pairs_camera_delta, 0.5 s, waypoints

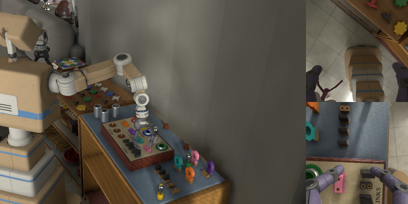R -41 211 1636, 7 97 23, -87 17 -46, 47, tips 0 -32 146, 0 32 147. L -675 -183 2066, -6 89 46, 97 16 -18, 126, tips 0 75 146, 0 -74 147. Base. Camera 1079, 6 -89 -46

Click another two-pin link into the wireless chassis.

R: position x=+100 y=+100 z=-56 rotation rx=-5.8 ry=+1.5 rz=-3.2 grip=+1 thumb thumb_x=+0 thumb_y=+0 thumb_z=+0 index index_x=+0 index_y=+1 index_z=+0 | L: position x=+0 y=+0 z=+0 rotation rx=+0.0 ry=+0.0 rz=+0.1 | base forward=+0 left=+0 turn_left=+0.0
